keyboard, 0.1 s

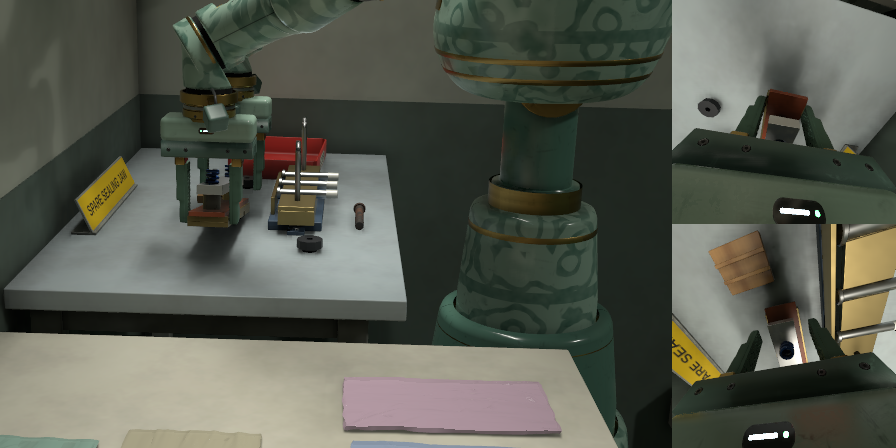R -142 352 1465, 0 100 -5, 100 0 -3, 66. L -147 340 1244, 0 100 -1, -100 0 2, 50. Base. Camera 1202, 1 27 96, 100 -3 0

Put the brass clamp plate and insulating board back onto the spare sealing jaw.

R> a1 f9 k3 q1 L> x10
